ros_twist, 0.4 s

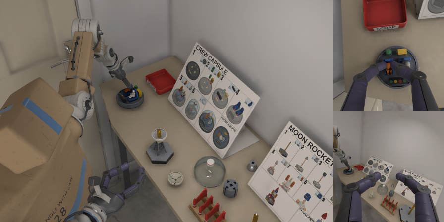R 298 30 482, 28 96 -7, 94 -26 20, 32, tips 0 -25 146, 0 24 147. L 19 781 76, 28 29 -92, 67 -74 -3, 6, tips 0 11 146, 0 -11 146. Base. Camera 562 -607 1362, -18 69 -70, 97 24 -2

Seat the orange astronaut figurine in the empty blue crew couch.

right_twist: {linear: {x: 0.000, y: 0.000, z: 0.000}, angular: {x: 0.00, y: 0.00, z: 0.00}}
right_gripper: {position: 0.032}
right_thumb: {thumb_x: 0.000, thumb_y: 0.000, thumb_z: 0.000}
right_index: {index_x: 0.000, index_y: 0.000, index_z: 0.000}
left_twist: {linear: {x: 0.001, y: 0.000, z: -0.007}, angular: {x: 0.00, y: 0.00, z: 0.00}}
left_gripper: {position: 0.000}
left_thumb: {thumb_x: 0.000, thumb_y: 0.000, thumb_z: 0.000}
left_index: {index_x: 0.000, index_y: 0.000, index_z: 0.000}
cmd_vel: {linear: {x: 0.000, y: 0.000}, angular: {z: 0.000}}
